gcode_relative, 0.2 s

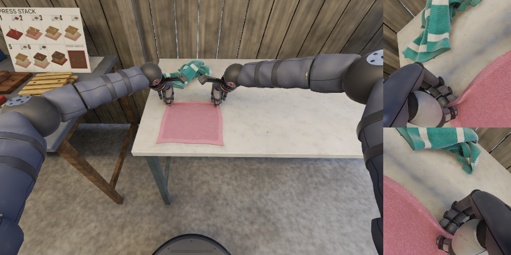R 692 -107 16, -1 5 -100, 100 9 -1, 12, tips 14 31 124, 21 60 125, 4 57 125, -13 54 122, -28 57 110. L 697 97 17, -2 -5 -100, -100 9 1, 5, tips 15 -34 125, 21 -54 126, 4 -54 125, -13 -57 122, -28 -58 110. Base. Head 0 49. Camera 127 0 486, 66 0 -75, 0 -100 0

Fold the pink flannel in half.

T1 G91 G1 X-2.1 Y-0.4 Z0.0 A0.0 B0.0 C0.0 S4.7
T1 M100 (thumb) 0.8 2.1 0.0
T1 M100 (index) 0.0 -2.2 0.1
T1 M100 (middle) 0.0 -3.0 0.1
T1 M100 (ring) 0.0 -3.6 -0.4
T1 M100 (little) -0.1 -3.7 0.0
T2 G91 G1 X-2.1 Y0.2 Z0.8 A0.0 B0.0 C0.0 S0.0
T2 M100 (index) 0.1 2.1 0.2
T2 M100 (middle) -0.1 2.4 0.1
T2 M100 (ring) 0.0 3.0 0.0
T2 M100 (little) 0.9 3.6 0.1
